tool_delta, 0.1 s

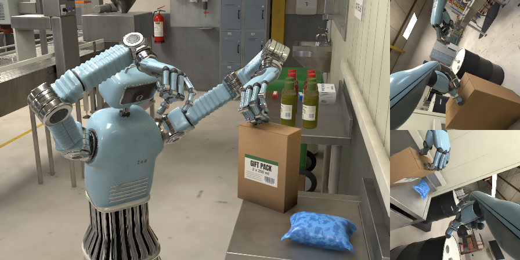R -63 316 1186, -15 85 -50, 82 -18 -55, 33, tips 18 49 128, 16 128 128, 7 69 80, -10 63 72, -21 61 62. L 177 371 1264, 27 90 -33, 66 8 75, 31, tips 16 -57 128, 25 -103 126, 6 -105 126, -11 -108 122, -28 -111 106. Camera 618, 0 30 95, 100 1 0

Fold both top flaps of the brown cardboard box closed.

R500500500t499500500i500500500m500500501r500500500l500500500 L500498500501500500497t500498500i500501500m500499500r500500500l500500500
